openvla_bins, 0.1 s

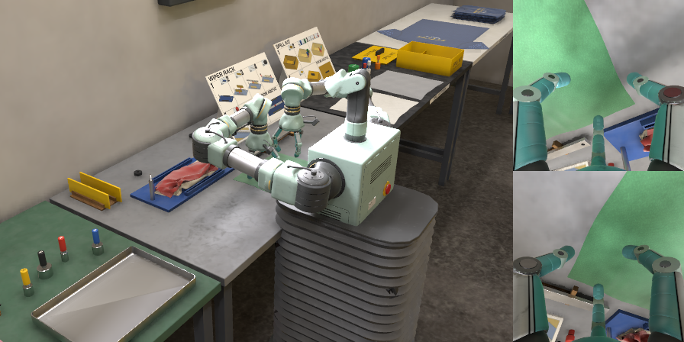R 132 -85 2158, 0 88 48, -59 38 -71, 76, tips 0 -46 146, 40 23 147, -39 23 147. L 9 -5 2010, 0 88 47, -59 38 -71, 88, tips 0 52 147, 45 -26 147, -45 -26 147. Base. Camera 1822, 0 -88 -48

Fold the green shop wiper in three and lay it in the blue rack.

128 133 131 128 128 128 137 128 128 128 128 128 128 128 128 128 128 133 131 128 128 128 161 128 128 128 128 128 128 128 128 128 128 128 128
